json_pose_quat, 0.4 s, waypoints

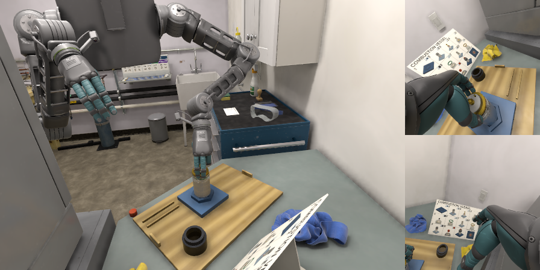R 467 -90 433, 12 31 -94, 99 3 14, 96, tips 15 -12 123, 21 106 124, 4 106 125, -13 107 122. L 421 146 148, -3 -2 -100, -94 35 3, 54, tips 15 -12 124, 24 -81 126, 6 -81 125, -11 -43 55. Base. Camera 1035 -87 589, -84 34 -43, 41 91 -7
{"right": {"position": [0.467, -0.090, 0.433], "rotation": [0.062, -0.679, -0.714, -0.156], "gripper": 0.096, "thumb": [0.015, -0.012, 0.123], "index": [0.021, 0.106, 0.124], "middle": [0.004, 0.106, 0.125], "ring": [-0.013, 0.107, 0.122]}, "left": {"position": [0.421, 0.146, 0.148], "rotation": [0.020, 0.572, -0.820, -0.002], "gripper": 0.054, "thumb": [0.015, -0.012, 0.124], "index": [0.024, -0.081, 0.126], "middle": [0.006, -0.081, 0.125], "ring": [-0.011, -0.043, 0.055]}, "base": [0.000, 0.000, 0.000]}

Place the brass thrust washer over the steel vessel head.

{"left": {"position": [0.421, 0.146, 0.149], "gripper": 0.069, "thumb": [0.014, -0.004, 0.124], "index": [0.024, -0.089, 0.125], "middle": [0.006, -0.089, 0.125], "ring": [-0.010, -0.041, 0.061]}}
